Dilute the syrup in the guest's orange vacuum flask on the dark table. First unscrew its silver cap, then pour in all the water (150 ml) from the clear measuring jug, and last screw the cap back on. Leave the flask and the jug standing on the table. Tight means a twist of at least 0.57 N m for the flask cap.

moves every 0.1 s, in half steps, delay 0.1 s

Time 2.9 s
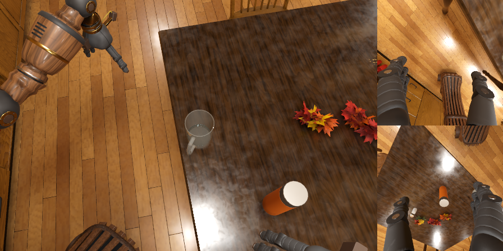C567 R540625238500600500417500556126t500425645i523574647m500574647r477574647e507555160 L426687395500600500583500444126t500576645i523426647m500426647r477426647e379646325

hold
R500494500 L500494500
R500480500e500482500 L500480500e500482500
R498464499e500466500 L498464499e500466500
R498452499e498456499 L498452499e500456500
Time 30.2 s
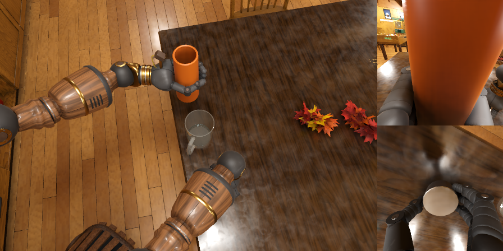C567 R523736298500600500441500580060t500462645i523533647m500539647r477530647e472648236 L505668362600502496496500400005t500517641i523495642m500495642r477495641e390633309

Rt500498500i500502500m500502500r500502500
Rt500497500i500503500m500503500r500503500
R500492500t500497500i500504500m500504500r500504500
R498466499t500488500i500516500m500511500r500518500
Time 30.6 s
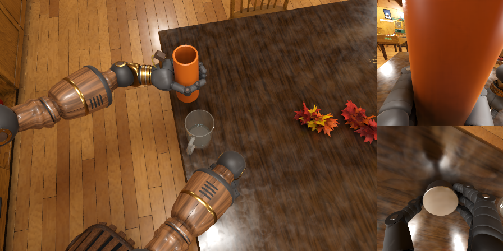C567 R523735298500600500441500580066t500459645i523536647m500542647r477533647e472648236 L505668362600502496496500400005t500518641i523495642m500495642r477495641e390633309

R498438499503506503500t500481500i500522500m500519500r500524500
R494426500513528509500t500475500i500526500m500524500r500524500
R492426501524550518500t500474500i500521500m500518501r500524500
R485438502529560525500t500484500m500510500
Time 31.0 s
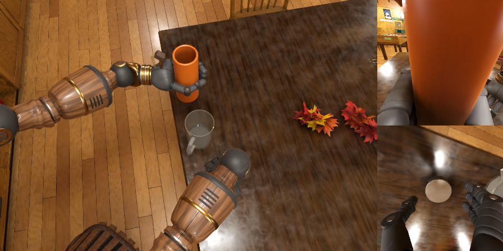C567 R522721299494599510458488590115t500434646i523564647m500567647r477562647e471652227 L505668362600502496496500400005t500518641i523495642m500495642r477495641e390633309

R479452506530564526500t500492499i500508499m500505499r500510499
R472464510529564528500
R467470514530562529500
R463474515530560532500
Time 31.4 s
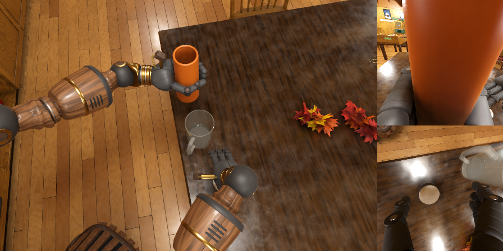C567 R516712302486592537509464593126t500427645i523571647m500572647r477572647e471656213 L505668362600502496496500400005t500518641i523495642m500495642r477495641e390633309

R460478515532558533500
R460482518531558535500
R460484521529558536500
R463486524531556535500
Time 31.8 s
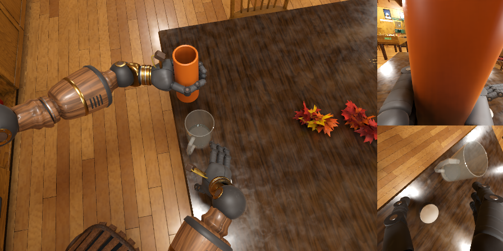C567 R507707306486577562557455568126t500426645i523572647m500572646r477572647e464660201 L505668361600502496496500400005t500518641i523495642m500495642r477495641e390633309

R466488524532556536500
R470488522531556538500
R475488523531556538500
R480488525532554536500
